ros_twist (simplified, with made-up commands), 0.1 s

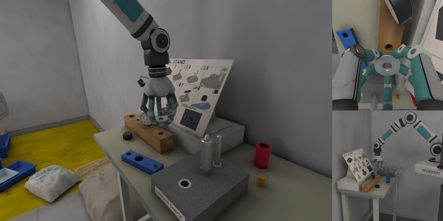R 606 179 124, 4 1 -100, 89 -45 3, 44, tips 0 -30 146, 28 -10 146, 17 24 146, -18 25 146, -30 -10 147. Camera 470 -358 342, 26 91 -32, 96 -29 -2

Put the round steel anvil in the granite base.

twist: {linear: {x: -0.002, y: -0.187, z: 0.087}, angular: {x: 0.13, y: -0.62, z: -0.30}}
gripper: {position: 0.030}
thumb: {thumb_x: 0.000, thumb_y: 0.000, thumb_z: 0.000}
index: {index_x: 0.000, index_y: 0.000, index_z: 0.000}
middle: {middle_x: 0.000, middle_y: 0.000, middle_z: 0.000}
ring: {ring_x: 0.000, ring_y: 0.000, ring_z: 0.000}
little: {little_x: 0.000, little_y: 0.000, little_z: 0.000}
